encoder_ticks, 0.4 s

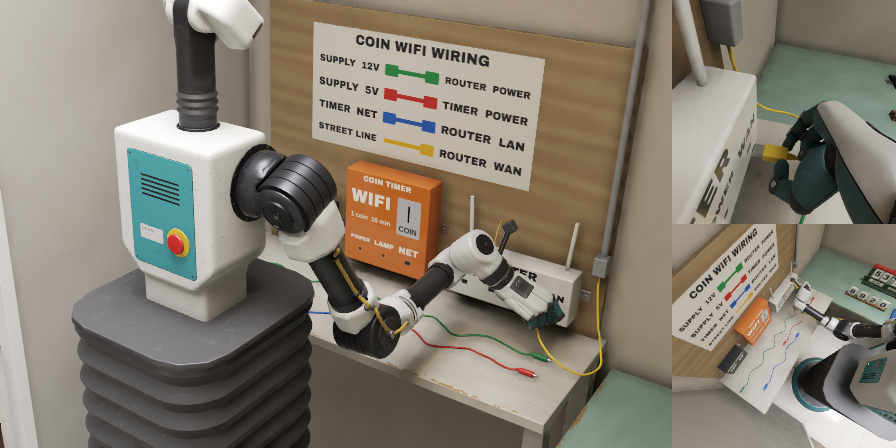R joints 22 8 76 -37 -77 108, 548 -421 65, 48 -13 -87, -15 -99 6, 4, tips 18 33 106, 18 60 108, 6 44 65, -10 42 57, -22 41 52. Torso joints 429. Base. Camera -978 -921 969, 76 51 -41, 56 -83 2
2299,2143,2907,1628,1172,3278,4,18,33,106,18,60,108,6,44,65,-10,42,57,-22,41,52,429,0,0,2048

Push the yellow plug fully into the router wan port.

2314,2141,2882,1622,1182,3284,0,18,36,104,19,56,106,6,44,65,-10,43,57,-21,41,52,429,0,0,2048
